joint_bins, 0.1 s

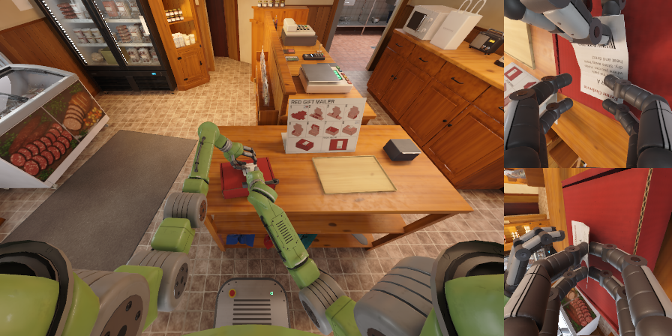R joints -30 -25 48 88 1 -72 -138, 560 1 977, 79 13 -60, -59 -10 -80, 0, tips 18 -4 146, 18 7 146, -18 5 146, -18 -6 146. L joints -3 22 44 35 74 -113 -37, 635 14 974, 7 -61 -79, -13 78 -61, 39, tips 18 27 146, 18 -28 147, -18 -28 147, -18 28 146. Torso joints 761. Base. Head 0 52. Camera 109 1 1602, 62 0 -79, 0 -100 0

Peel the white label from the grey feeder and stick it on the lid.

128 128 128 128 128 128 128 0 128 128 128 128 128 128 128 128 128 128 128 128 128 128 127 128 128 129 127 81 128 128 128 128 128 128 128 128 128 128 128 128 128 128 128 128 128 128
